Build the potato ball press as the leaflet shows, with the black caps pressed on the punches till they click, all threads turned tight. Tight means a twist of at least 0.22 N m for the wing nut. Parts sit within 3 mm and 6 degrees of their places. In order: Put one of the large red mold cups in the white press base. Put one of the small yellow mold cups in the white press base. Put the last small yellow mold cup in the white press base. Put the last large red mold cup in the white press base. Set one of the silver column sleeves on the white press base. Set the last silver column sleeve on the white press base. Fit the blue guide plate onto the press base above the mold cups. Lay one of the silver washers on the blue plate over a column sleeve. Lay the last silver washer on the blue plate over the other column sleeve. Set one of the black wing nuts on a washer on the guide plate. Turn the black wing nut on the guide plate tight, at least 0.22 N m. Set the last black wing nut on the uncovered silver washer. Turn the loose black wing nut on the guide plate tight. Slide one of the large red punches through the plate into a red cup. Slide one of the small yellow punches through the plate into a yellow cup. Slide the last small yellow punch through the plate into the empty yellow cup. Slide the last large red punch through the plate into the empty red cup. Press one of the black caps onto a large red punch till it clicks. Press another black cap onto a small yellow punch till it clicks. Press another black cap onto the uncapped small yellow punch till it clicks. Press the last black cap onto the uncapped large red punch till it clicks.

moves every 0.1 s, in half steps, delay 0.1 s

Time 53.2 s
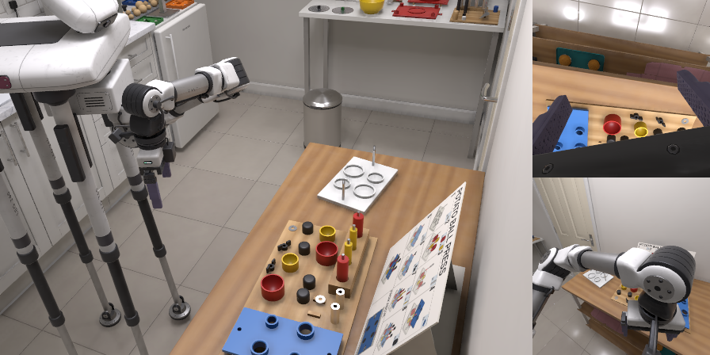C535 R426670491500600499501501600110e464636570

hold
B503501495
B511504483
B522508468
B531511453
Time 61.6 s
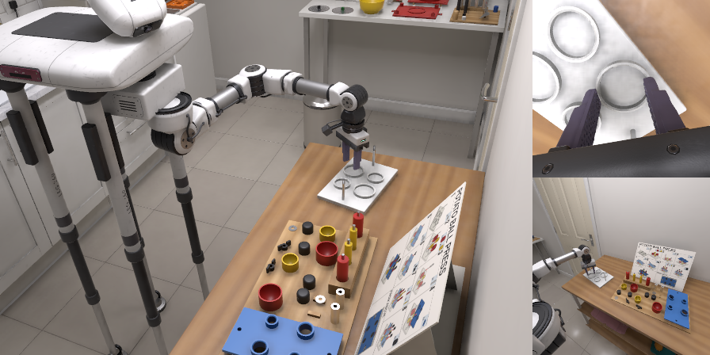C535 R552726590501600500454501589046e477673642

R491458484500498500525
R477440452
R461438421
R448450395
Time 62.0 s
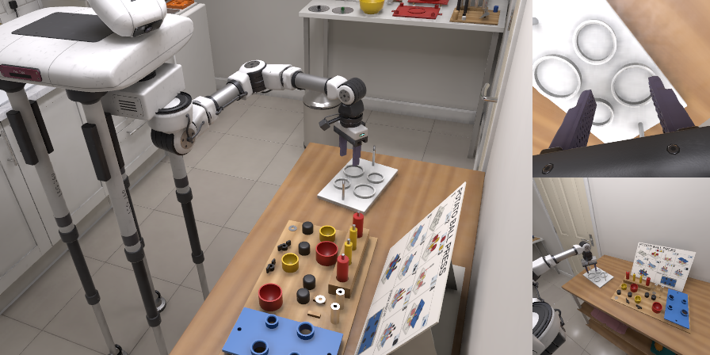C535 R548714580501600500453501588070e479666639

R442468386
R440482382
R441490380
R441496378
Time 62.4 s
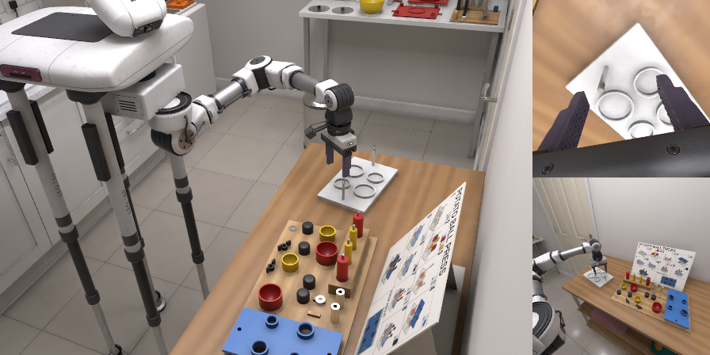C535 R535709554501600500453501588071e486662631

R441500380
R439504379
R439504379
R441502380
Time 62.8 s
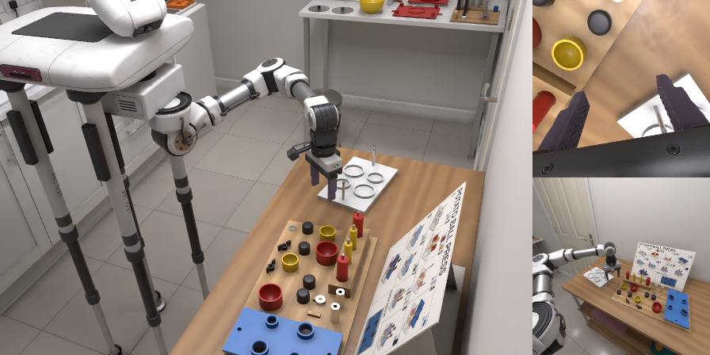C535 R522710528501600500453501588071e496659615

R441502380
R441504378
R441504380
R441502380
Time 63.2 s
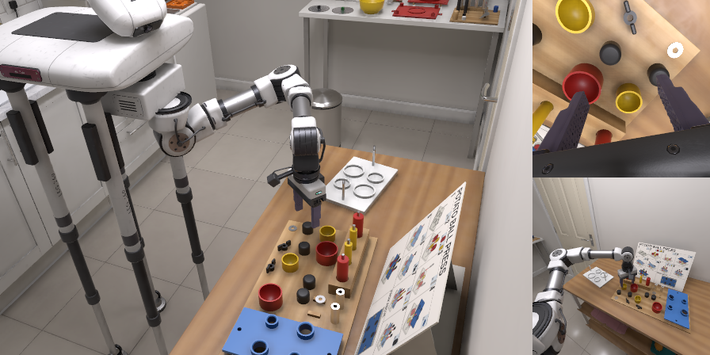C535 R509711502501600500453501588071e505656593

R439504379500502500500
R441508380
R443514380500500500500
R444528384
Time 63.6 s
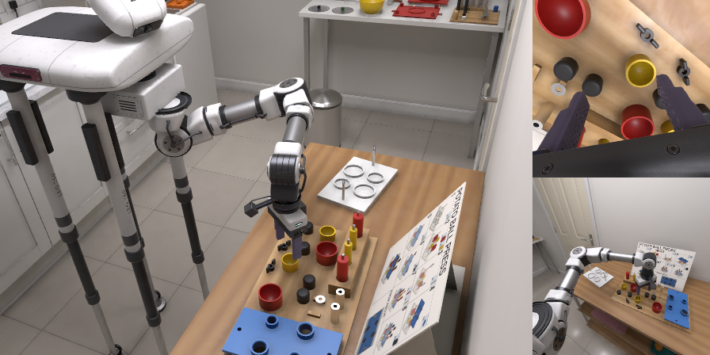C535 R496712476501600500454500589071e507655565

R447542397
R465548432
R484544466
R498528489
